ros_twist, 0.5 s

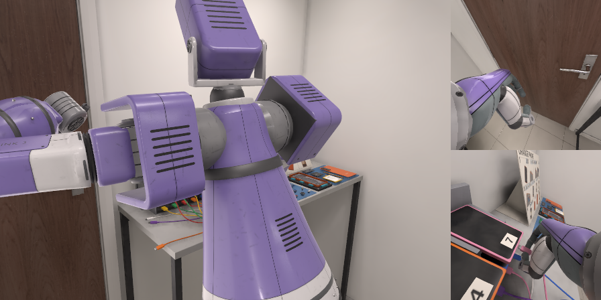R 540 -426 951, 20 1 -98, 0 -100 -1, 2, tips 19 34 106, 19 56 108, 7 45 62, -10 43 56. L 420 262 1132, 24 -25 -94, -71 -71 0, 12, tips 18 -28 106, 18 -66 108, 6 -44 74, -10 -40 66. Base. Camera -469 435 1428, 74 -62 -27, -64 -77 1

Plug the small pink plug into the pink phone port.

right_twist: {linear: {x: 0.011, y: -0.001, z: 0.000}, angular: {x: 0.00, y: 0.00, z: -0.08}}
right_gripper: {position: 0.000}
right_thumb: {thumb_x: 0.001, thumb_y: 0.004, thumb_z: -0.001}
right_index: {index_x: 0.000, index_y: 0.000, index_z: 0.000}
right_middle: {middle_x: 0.000, middle_y: 0.000, middle_z: 0.000}
right_ring: {ring_x: 0.000, ring_y: 0.000, ring_z: 0.000}
left_twist: {linear: {x: 0.000, y: 0.000, z: 0.000}, angular: {x: 0.00, y: 0.00, z: 0.00}}
left_gripper: {position: 0.013}
left_thumb: {thumb_x: 0.000, thumb_y: 0.000, thumb_z: 0.000}
left_index: {index_x: 0.000, index_y: 0.000, index_z: 0.000}
left_middle: {middle_x: 0.000, middle_y: 0.000, middle_z: 0.000}
left_ring: {ring_x: 0.000, ring_y: 0.000, ring_z: 0.000}
cmd_vel: {linear: {x: 0.000, y: 0.000}, angular: {z: 0.000}}
